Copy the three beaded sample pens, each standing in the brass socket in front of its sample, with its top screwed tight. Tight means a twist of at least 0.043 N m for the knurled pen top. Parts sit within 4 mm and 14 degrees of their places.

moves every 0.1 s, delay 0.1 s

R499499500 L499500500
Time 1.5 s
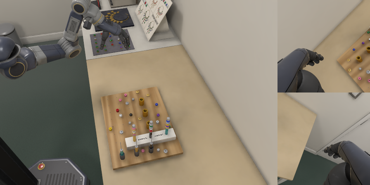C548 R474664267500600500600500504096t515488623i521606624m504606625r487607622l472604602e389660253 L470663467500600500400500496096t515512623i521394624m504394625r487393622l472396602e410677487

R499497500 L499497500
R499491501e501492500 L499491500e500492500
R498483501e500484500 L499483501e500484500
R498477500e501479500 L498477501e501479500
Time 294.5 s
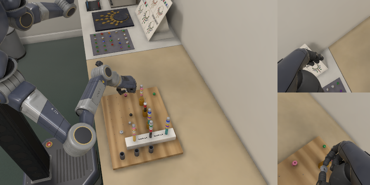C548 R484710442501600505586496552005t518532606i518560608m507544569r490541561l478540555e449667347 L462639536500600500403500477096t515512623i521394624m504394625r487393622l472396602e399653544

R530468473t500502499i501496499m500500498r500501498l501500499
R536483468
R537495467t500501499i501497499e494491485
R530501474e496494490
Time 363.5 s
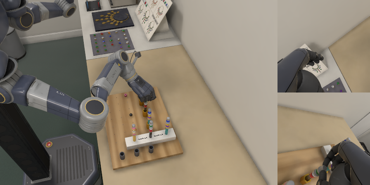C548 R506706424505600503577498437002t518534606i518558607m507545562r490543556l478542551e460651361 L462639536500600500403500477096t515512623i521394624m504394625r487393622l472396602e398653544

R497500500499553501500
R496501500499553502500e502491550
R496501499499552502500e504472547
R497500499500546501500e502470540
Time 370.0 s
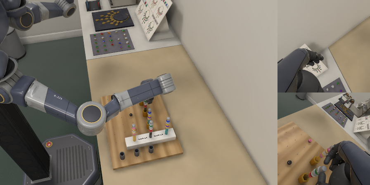C548 R506706425495600502463496593010t518529606i517565608m506543574r490541566l478539559e459651358 L462639536500600500403500477096t515512623i521394624m504394625r487393622l472396602e398653544

Rt499504500i500496500
Rt500505500i501495500
Rt500504500
Ri501495500
Rt500501500i501495500
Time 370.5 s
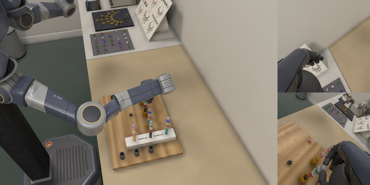C548 R506706425495600502463496593004t518533606i518561608m506543574r490541566l478539559e459652357 L462639536500600500403500477096t515512623i521394624m504394625r487393622l472396602e398653544

Rt500498499i500499499
Rt500501499i500498498m500500498r500500498l501500499
Rt500504497i500497497m500500497r500500497l501501497
R498500500500502500500
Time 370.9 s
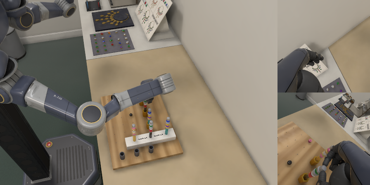C548 R506706425495600502463496593004t518532606i519559608m506544574r490541566l478539559e459651357 L462639536500600500403500477096t515512623i521394624m504394625r487393622l472396602e398653544

R498499499500513500500t501505498i501495498m500500497r500500497
R499499498500526500500m500500497r500500497l501500498
R499499497500537500500m500500497l500500498e482506464
R498500497500544500500t501505498i501494498m500500497r500500497l500500498
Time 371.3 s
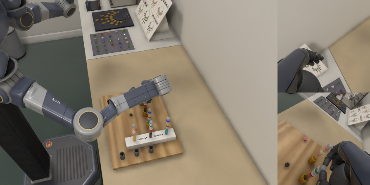C548 R506706425495600503483497598002t518534605i519558607m506544570r490541562l479540556e456654351 L462639536500600500403500477096t515512623i521394624m504394625r487393622l472396602e398653544

R498499498500543500500t500505498m500500497l500500498
R499500499500538500500m500500497r500501497l500501498e490489479
R499500499500536500500m500500497l500501498e495488487
R498500499500535500500
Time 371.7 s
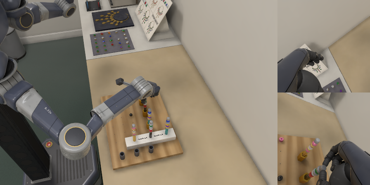C548 R506706424498600504550497586002t518534606i519558608m506544566r490541558l478540553e449651336 L462639536500600500403500477096t515512623i521394624m504394625r487393622l472396602e398653544

R498500499501534500500m500501498r500501498l500501498
R498500499500534500500
R498500499500538501500
R498500499500542500500
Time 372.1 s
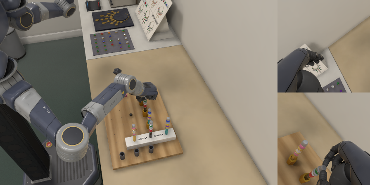C548 R506706424500600505587497549002t517534606i519558608m506545563r490542556l478542551e450651337 L462639536500600500403500477096t515512623i521394624m504394625r487393622l472396602e398653544

R499500499499547500500
R499500499499550500500e519511542
R498500499499552500500
R498500500499553500500e517507554
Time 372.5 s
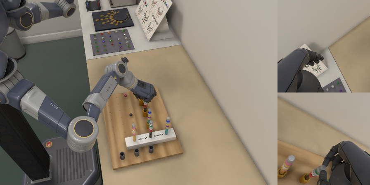C548 R506706424503600505599497489002t517534606i519558608m506545563r490542556l478542551e455656348 L462639536500600500403500477096t515512623i521394624m504394625r487393622l472396602e398653544

R497500500499548501500
R497500499499539501500
R497500499499526501500
R497500499499512501500
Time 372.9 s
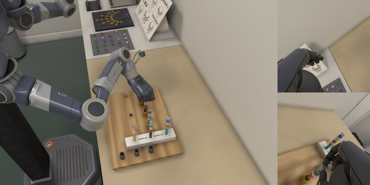C548 R505706424506600501568497427002t517534606i519558608m506545563r490542556l478542551e459659368 L462639536500600500403500477096t515512623i521394624m504394625r487393622l472396602e398653544

hold
hold
hold
hold
